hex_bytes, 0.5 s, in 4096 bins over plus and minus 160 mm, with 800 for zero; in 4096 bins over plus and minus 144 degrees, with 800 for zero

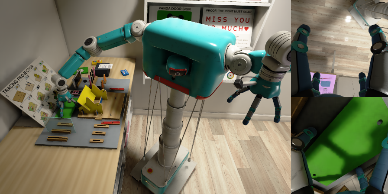R -504 832 896, 0 100 1, -100 0 5, 108, tips 0 -61 123, 97 0 107, 0 61 123, -99 0 105. L 361 398 433, 0 100 0, -78 0 62, 126, tips 0 73 123, 73 0 123, 0 -73 123, -73 0 123. Base. Camera 862, 1 63 77, 100 -2 0

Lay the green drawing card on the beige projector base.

80080080080080080058280086680880E8007F18007908057F08007F0800800800800800800000800800800800800800800800800800800800800800800
